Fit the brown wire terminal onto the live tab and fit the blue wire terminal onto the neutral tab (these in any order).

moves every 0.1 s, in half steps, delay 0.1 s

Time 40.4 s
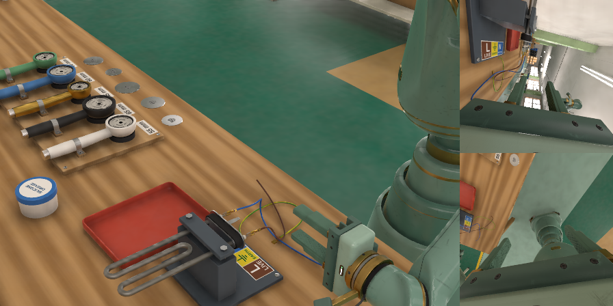C533 R531593575499600500520500598110e565545639 L527655441439501579499400500040e603618443

L504492500
hold
hold
hold
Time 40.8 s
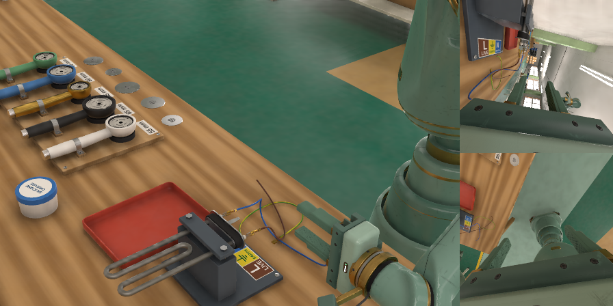C533 R531593574499600500520500598110e565545639 L527653441439500579499400500040e605617442

hold
hold
hold
hold
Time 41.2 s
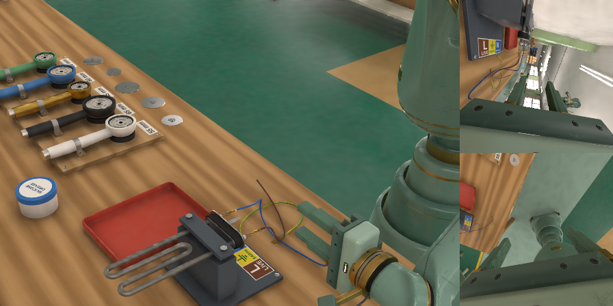C533 R531593574499600500520500598110e565545639 L527653441439500580499400500040e605617442

hold
hold
hold
hold
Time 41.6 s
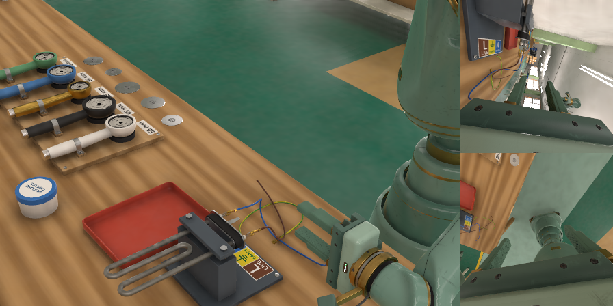C533 R531593574499600500520500598110e565545639 L527653441439500580499400500040e605617442

done
